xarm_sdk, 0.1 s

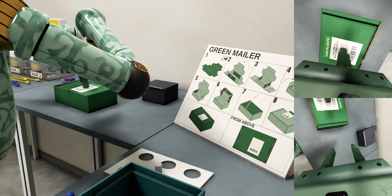R 495 -130 175, 51 14 -85, 86 -7 50, 50. L 539 52 85, 20 -10 -97, -97 9 -21, 0. Base. Camera -252 -832 392, 77 56 -30, 58 -81 -1
right.set_servo_cartesian([495.1, -129.6, 175.0, 149.3, -9.2, 90.7])
right.set_gripper_position(388)
left.set_servo_cartesian([538.6, 51.6, 85.3, -167.9, -4.7, -96.3])
left.set_gripper_position(0)
base.move(0.0, 0.0, 0.0)

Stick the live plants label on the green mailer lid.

right.set_servo_cartesian([495.2, -129.3, 174.9, 149.3, -9.2, 90.7])
left.set_servo_cartesian([531.8, 52.4, 92.0, -168.1, -4.7, -96.4])
base.move(0.2, 0.1, 0.0)
